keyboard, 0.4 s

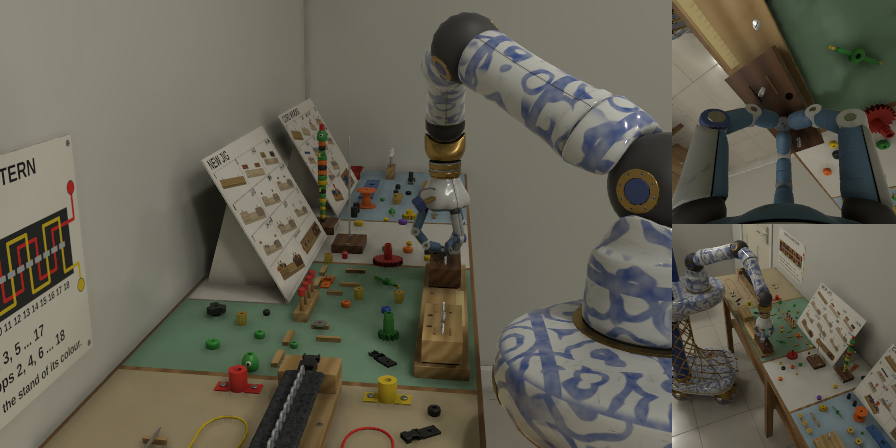R 206 433 1324, 3 100 1, -36 1 93, 16, tips 0 -15 132, 12 7 131, -16 9 133. Base. Camera 503, 0 27 96, 100 1 0

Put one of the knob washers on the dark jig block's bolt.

> f11 x15
